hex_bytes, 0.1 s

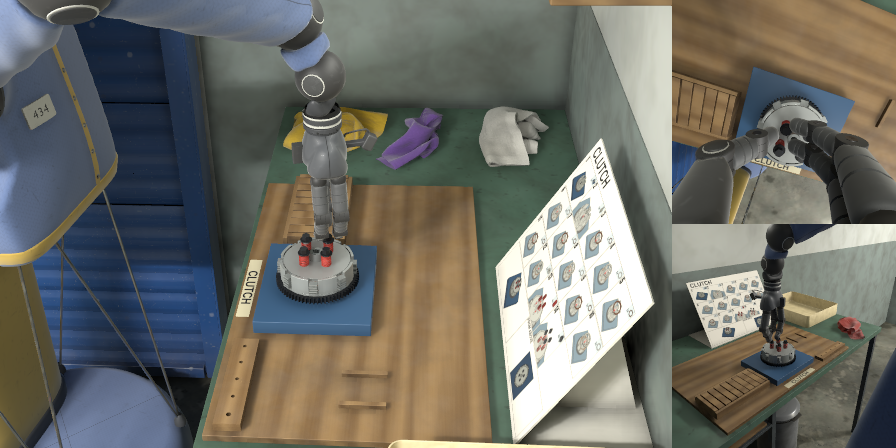R -39 864 1299, 1 100 0, 17 0 -99, 12, tips 0 -18 176, 15 17 178, -15 16 178. Base. Camera 1805, -2 56 83, 100 3 0

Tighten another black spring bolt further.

7FA8068257F88095B5F918008198008007E18008007E1800800800800
